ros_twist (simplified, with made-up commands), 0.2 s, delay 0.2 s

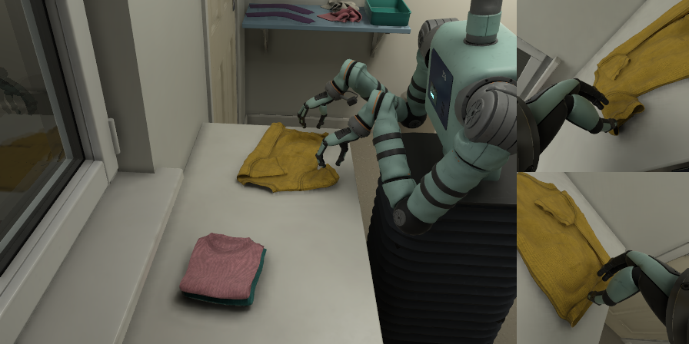R 383 -244 853, 7 0 -100, 100 5 7, 32, tips 12 17 105, 18 61 106, 4 61 105. L 334 -23 862, 6 2 -100, -97 -22 -6, 29, tips 12 -19 104, 18 -60 106, 3 -60 105. Base. Camera 451 1002 1542, 7 -81 -58, -100 -9 1

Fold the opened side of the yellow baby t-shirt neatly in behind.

right_twist: {linear: {x: 0.000, y: 0.000, z: 0.000}, angular: {x: 0.00, y: 0.00, z: 0.00}}
right_gripper: {position: 0.032}
right_thumb: {thumb_x: 0.000, thumb_y: 0.000, thumb_z: 0.000}
right_index: {index_x: 0.000, index_y: 0.000, index_z: 0.000}
right_middle: {middle_x: 0.000, middle_y: 0.000, middle_z: 0.000}
left_twist: {linear: {x: 0.000, y: 0.000, z: 0.000}, angular: {x: 0.00, y: 0.02, z: 0.01}}
left_gripper: {position: 0.029}
left_thumb: {thumb_x: 0.000, thumb_y: 0.000, thumb_z: 0.000}
left_index: {index_x: 0.000, index_y: 0.000, index_z: 0.000}
left_middle: {middle_x: 0.000, middle_y: 0.000, middle_z: 0.000}
cmd_vel: {linear: {x: 0.000, y: 0.000}, angular: {z: 0.00}}
